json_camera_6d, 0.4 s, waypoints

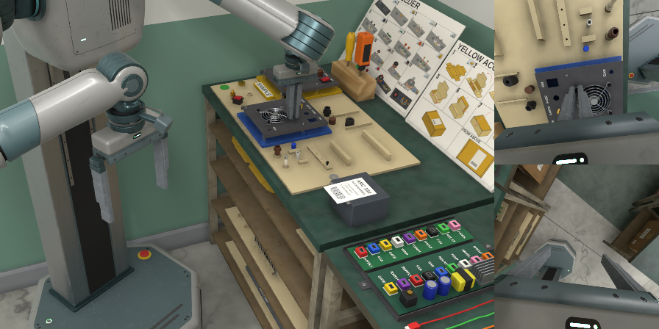R -215 64 1185, -1 82 57, -64 43 -63, 128. L 143 -159 1921, -1 82 57, -93 20 -32, 8. Base. Camera 1027, 1 -82 -57
{"right": {"position": [-0.215, 0.064, 1.185], "rotation": [0.766, 0.373, -0.523, -0.642, 0.430, -0.634], "gripper": 0.128}, "left": {"position": [0.143, -0.159, 1.921], "rotation": [0.374, 0.528, -0.762, -0.927, 0.202, -0.315], "gripper": 0.008}, "base": [0.000, 0.000, 0.000]}

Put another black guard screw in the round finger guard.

{"right": {"position": [-0.215, 0.065, 1.185], "rotation": [0.766, 0.373, -0.523, -0.642, 0.430, -0.634], "gripper": 0.128}, "left": {"position": [0.143, -0.156, 1.922], "rotation": [0.374, 0.533, -0.759, -0.927, 0.202, -0.316], "gripper": 0.007}, "base": [0.000, 0.000, -0.001]}
